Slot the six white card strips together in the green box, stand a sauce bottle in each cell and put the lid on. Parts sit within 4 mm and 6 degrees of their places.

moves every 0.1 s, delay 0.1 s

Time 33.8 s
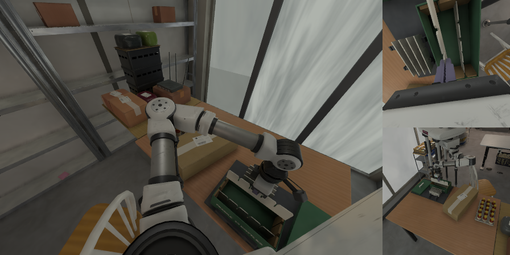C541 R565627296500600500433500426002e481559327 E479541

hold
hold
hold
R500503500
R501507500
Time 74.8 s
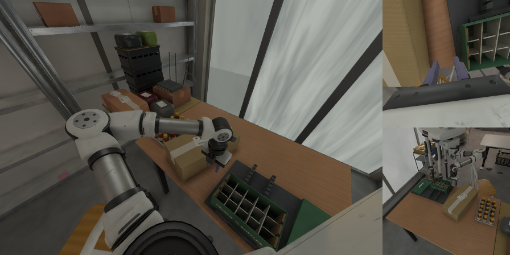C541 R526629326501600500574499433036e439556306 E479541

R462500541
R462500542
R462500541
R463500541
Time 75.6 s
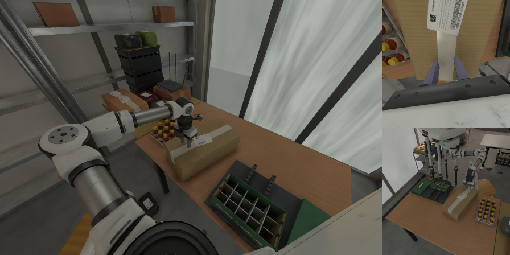C541 R494629360501600499574499433036e429561298 E479541

R463500541
R462501541
R462502542500500500500
R464507540
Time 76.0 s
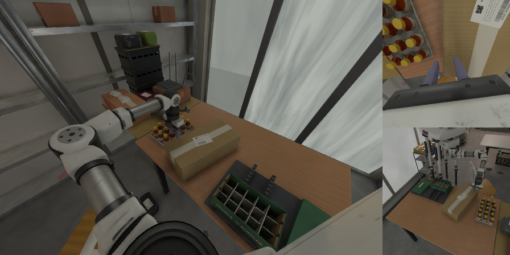C541 R478629377500600500573500432036e431564301 E479541

R466515538
R473521530
R485523518
R494518508
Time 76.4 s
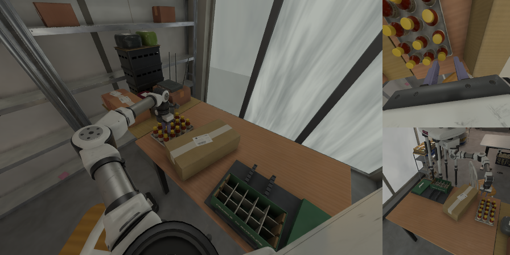C541 R464634392501600499573499432036e436569307 E479541

R499509503
hold
hold
hold
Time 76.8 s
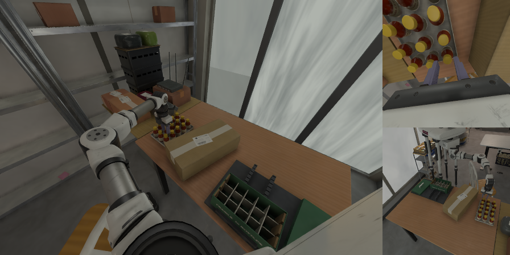C541 R463639394500600500573500432036e437572308 E479541

hold
R499509498
R498519497
R498524497
R499521499500500500485
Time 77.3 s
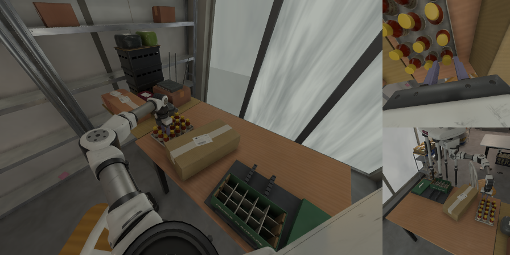C541 R462642394500600500573500432036e437574308 E479541

R500514500
hold
R500501500
hold
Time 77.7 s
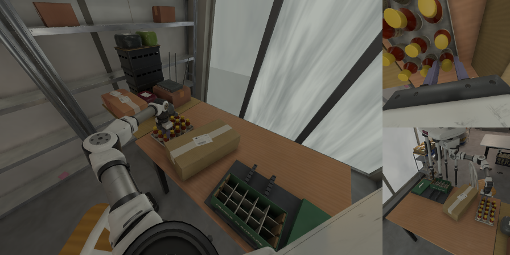C541 R462648393500600500573500432036e437577308 E479541

R500500500
hold
hold
R500500500500500500496
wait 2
R500478500
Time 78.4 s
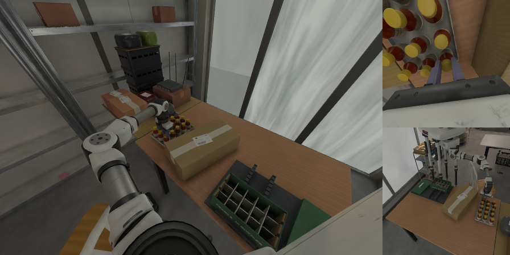C541 R462648393500600500573500432024e437577308 E479541

R500456500
R502442498501497500500
R505443494500494500500
R510446487500493500500
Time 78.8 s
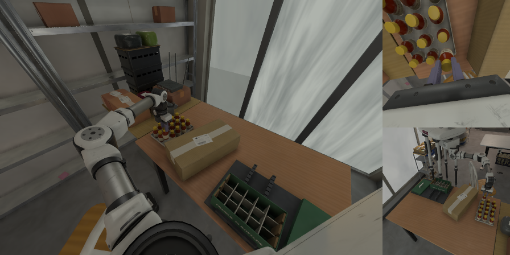C541 R463631393500600501575500434024e436569307 E479541

R517451480499493500500
R525462470499493500500
R532474463500493500500
R535487458500493500500
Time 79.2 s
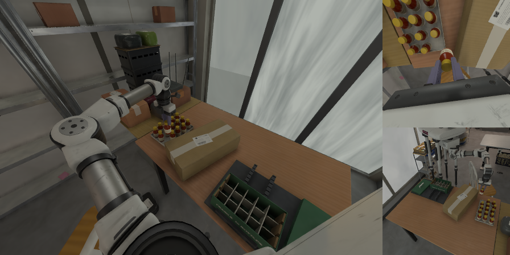C541 R471613383500600500581500442024e434557302 E479541

R537495456499493500500e491490485
R538500455499493500500e493493488
R538501456500493500500
R538500456500492499500
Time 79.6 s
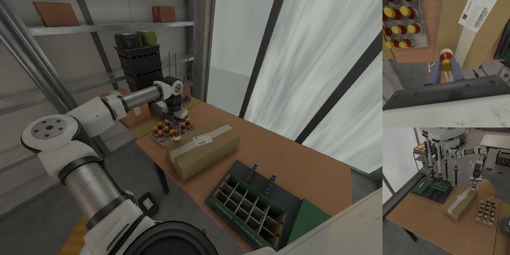C541 R486610365499600500587501450024e430552295 E479541

R539500455499492499500
R539501455499493499500e499505501
R539501456499493500500e500507505
R538501456500493499500e504501506
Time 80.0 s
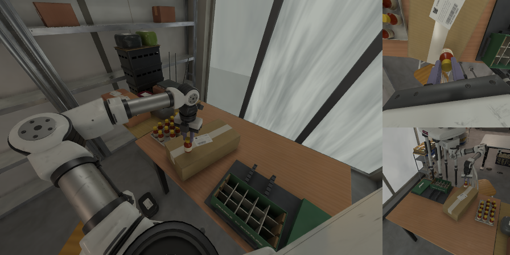C541 R502610347500600500592500460024e429549293 E479541

R538500456500493500500e509491507
R539500455500493500500e511499513
R538500456499493500500e514505518
R538500457499493499500e517501519
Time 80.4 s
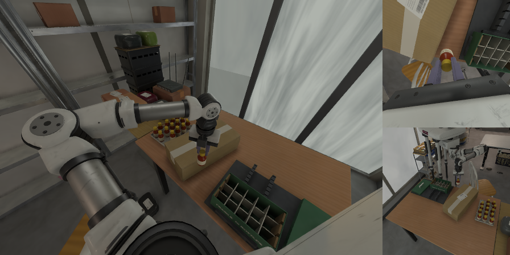C541 R517611329499600500595501470024e432549297 E479541

R538500456499493499500e522502523
R538499456500493500500e527503527
R538500456500493500500e532496526
R538500456500492499500e539497527
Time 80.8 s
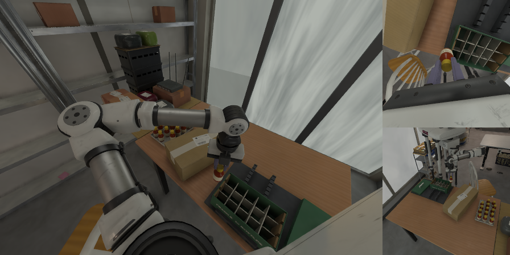C541 R533611310499600500598501479024e442550306 E479541

R538501456499492499500e544501529
R538502457499493500500e550500529
R538502457499493500500e557502528
R538503456500493499500e560500523
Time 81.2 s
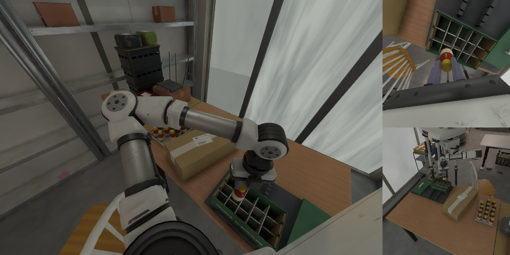C541 R549611292499600499599500490024e460548317 E479541

R538506456500493499500e565502519
R536510458500493500500e568505515
R534513461499493500500e564503509
R525517471499494499500e547501503
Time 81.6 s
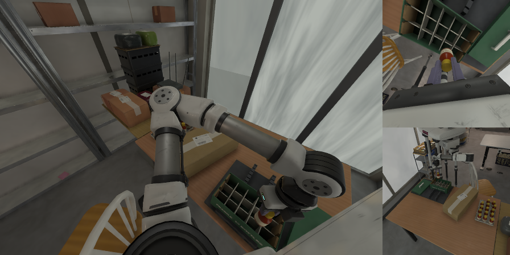C541 R564614274499600500600501499024e487549325 E479541

R515518482500495499500e529501501
R506512493
hold
hold
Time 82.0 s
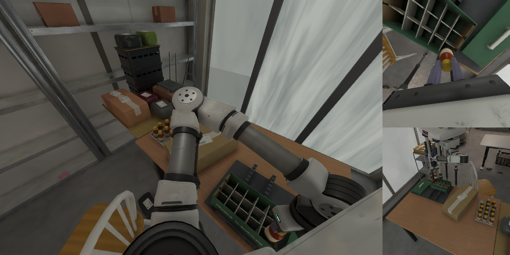C541 R570620268500600500600500505024e502550326 E479541

hold
hold
R500503500
R499507499
R499511499
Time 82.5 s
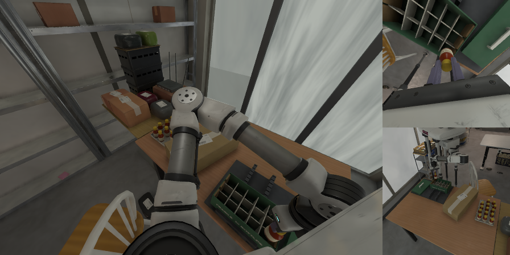C541 R570621268500600500600500505024e502550326 E479541

R500514499
R500520500
R500526500
R500530500
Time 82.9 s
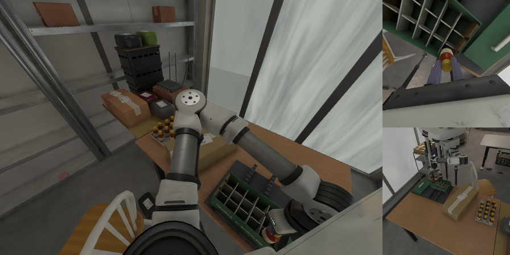C541 R570628268500600500600500505024e503552327 E479541

R500532500
R500531500
R499528500
R500519500
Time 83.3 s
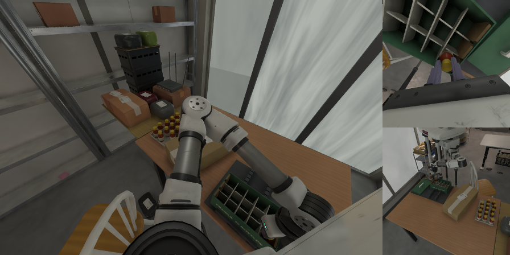C541 R570641268500600500600500505024e507558328 E479541

R500510500
hold
hold
R500501500499500500510
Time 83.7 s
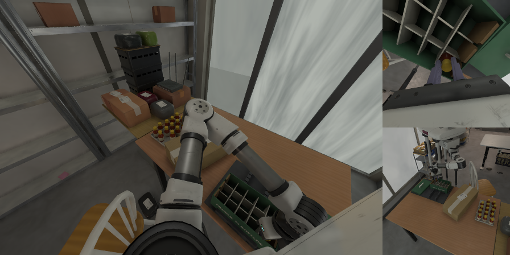C541 R570645268500600500600500505024e508560329 E479541

R500501500499500500505
hold
hold
hold
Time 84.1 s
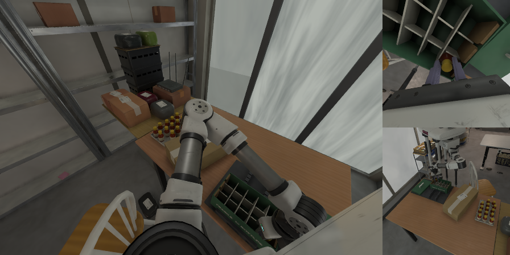C541 R570646268500600499600500505029e508561329 E479541

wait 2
R500499502
R500497504
R500486504
R498475504500501500507
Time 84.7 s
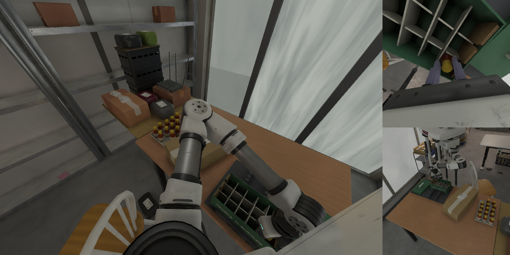C541 R570645268500600499600500505029e507561329 E479541

R489469515501503500500e469486499
R479471529501506500500
R471478539500507500500
R468486544500508501500
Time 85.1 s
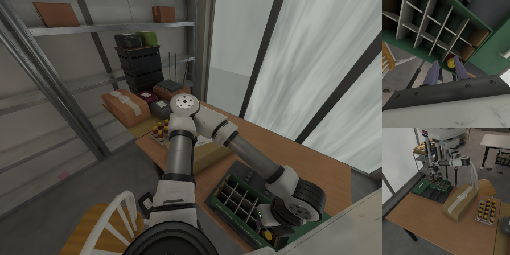C541 R565634275501600500600499501036e495555328 E479541

R466492546500508501500
R466494547500508500500
R466496547500507500500e443509481
R466497547501507501500e450509480
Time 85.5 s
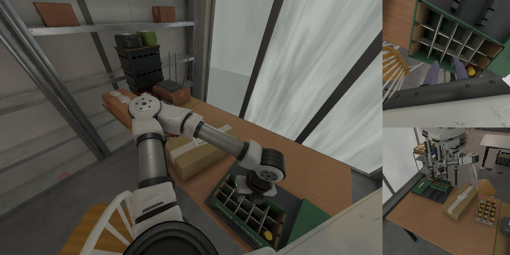C541 R552629293501600499599499489036e467555323 E479541

R467499546501508501500
R466499547501508500500
R466500547500508500500
R466500547500508500500
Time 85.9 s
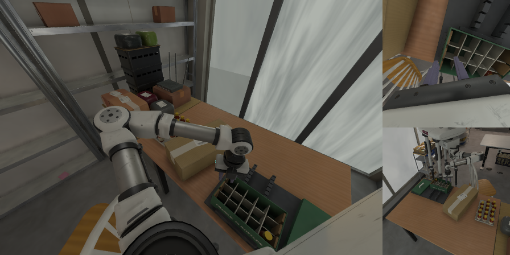C541 R538629313500600500598500479036e448559314 E479541

R467500546500508501500
R466500546501508501500
R466500547501508500500
R466500547500507500500
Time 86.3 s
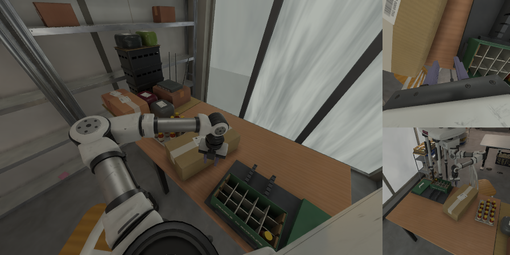C541 R524628332500600499595500468036e437562307 E479541

R466500547500507500500e491509493
R467500547501508500500e494509496
R466500547501508500500e497506498
R466500546501508501500e500505501
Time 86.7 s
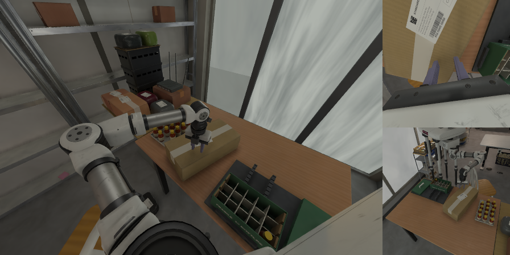C541 R509628352501600499591499458036e433565303 E479541

R467500546500508501500
R467500547500508500500
R466500547501508500500
R466501547501508500500
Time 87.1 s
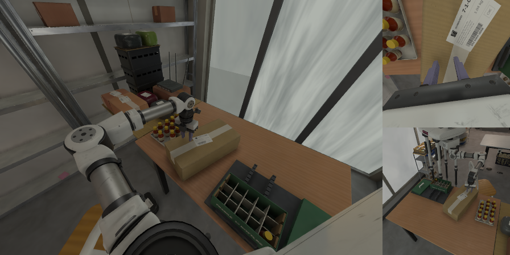C541 R495628371500600499585499448036e434567305 E479541

R467503547501508500500
R467506547501507501500
R468512546501507501500
R472517542501507500500
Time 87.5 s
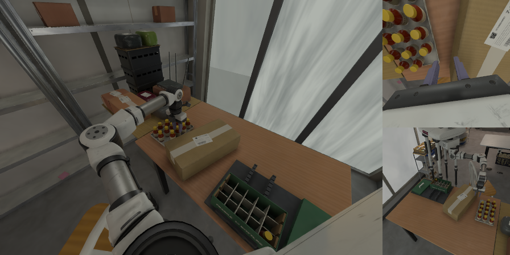C541 R481630390500600499579499439036e440570310 E479541

R481521529501506500500
R490521516501505501500
R496514507
hold
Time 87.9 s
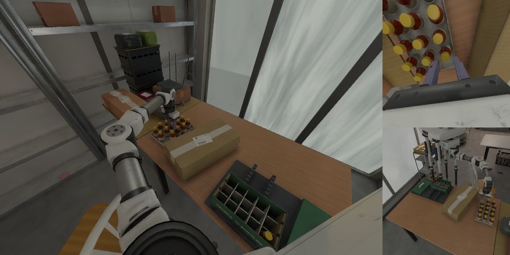C541 R472637402500600500574500432036e447575316 E479541

hold
hold
hold
R501509500
